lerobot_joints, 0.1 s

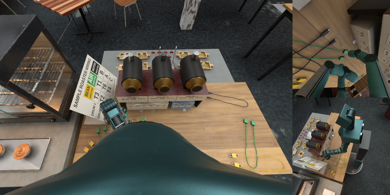R joints -31 3 110 11 -110 101, 372 115 107, 22 -43 -87, 34 -80 49, 42, tips 0 30 106, 26 15 152, -25 14 153. Torso joints 835. Base. Head -3 60. Camera 97 -3 852, 49 -2 -87, -5 -100 0
{"j1.pos": -30.9, "j2.pos": 3.3, "j3.pos": 110.5, "j4.pos": 11.4, "j5.pos": -110.4, "j6.pos": 100.9, "grip.pos": 28, "thumb_x.pos": 0.0, "thumb_y.pos": 29.6, "thumb_z.pos": 106.3, "index_x.pos": 25.5, "index_y.pos": 14.7, "index_z.pos": 152.3, "middle_x.pos": -25.1, "middle_y.pos": 14.5, "middle_z.pos": 152.6, "t1.pos": 834.5, "forward.pos": 0.0, "left.pos": 0.0, "turn_left.pos": 0.0, "pan.pos": -2.8, "tilt.pos": 60.3}

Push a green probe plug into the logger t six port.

{"j1.pos": -25.4, "j2.pos": -4.4, "j3.pos": 113.8, "j4.pos": 9.0, "j5.pos": -108.8, "j6.pos": 90.1, "grip.pos": 28, "thumb_x.pos": 0.0, "thumb_y.pos": 29.4, "thumb_z.pos": 106.2, "index_x.pos": 25.6, "index_y.pos": 14.6, "index_z.pos": 152.0, "middle_x.pos": -25.8, "middle_y.pos": 14.7, "middle_z.pos": 152.0, "t1.pos": 834.5, "forward.pos": 0.0, "left.pos": 0.0, "turn_left.pos": 0.0, "pan.pos": -2.8, "tilt.pos": 60.3}
